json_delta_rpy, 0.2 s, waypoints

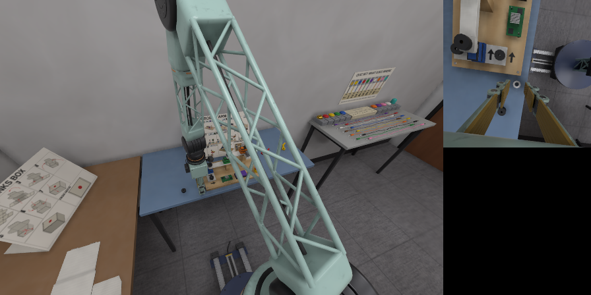R 605 132 47, 0 0 -100, -100 -1 0, 44. Base. Camera 60 184 826, 71 -23 -66, -31 -95 0

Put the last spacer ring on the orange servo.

{"arm": {"position": {"x": 0.0, "y": 0.0, "z": -2.0}, "rotation": {"roll": 0.1, "pitch": 0.0, "yaw": 0.0}}, "base": {"forward": 0.0, "left": -0.1, "turn_left": 0.0}}
